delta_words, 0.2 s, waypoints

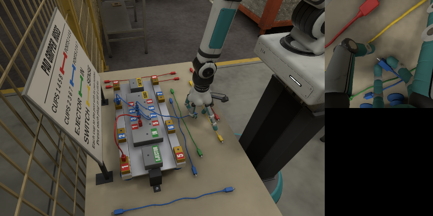R 168 653 591, 5 100 1, -97 6 -23, 32, tips 0 -25 146, 107 -35 134, 15 18 145, -16 18 145, -106 -35 135. Base. Camera 668, 1 73 69, 100 -1 0

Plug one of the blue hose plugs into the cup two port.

R down 1 open 15t500496501i506498494m503509501r497510502l493498495 B500500500
